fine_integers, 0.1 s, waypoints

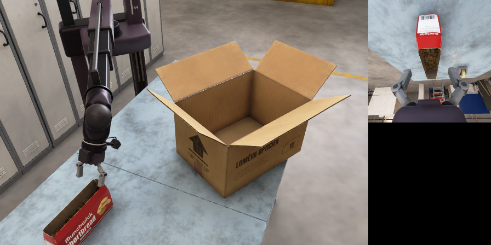R 983 -192 1001, 31 -34 -89, 74 67 1, 70. Camera 1661 -111 1687, -75 24 -61, 33 94 -3
98341,-19158,100057,10915,24609,-2564,6983

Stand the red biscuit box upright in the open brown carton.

98338,-19136,98061,10854,24539,-2590,6985
